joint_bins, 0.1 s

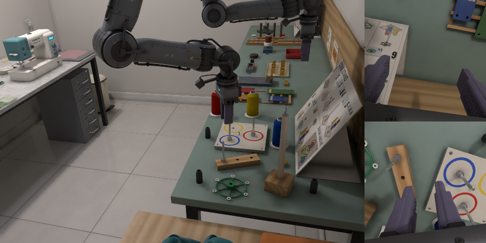R joints -24 18 -43 108 21 -78 -1, 176 -96 159, 0 0 -100, -45 89 0, 28. L joints 0 1 7 100 6 -100 -13, 427 306 264, 0 0 -100, 0 100 0, 94. Torso joints 776. Base. Camera 347 -1099 688, -28 84 -47, 96 28 -7

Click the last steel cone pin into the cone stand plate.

119 124 147 126 112 136 118 77 128 128 128 128 128 128 128 255 128 128 128 128
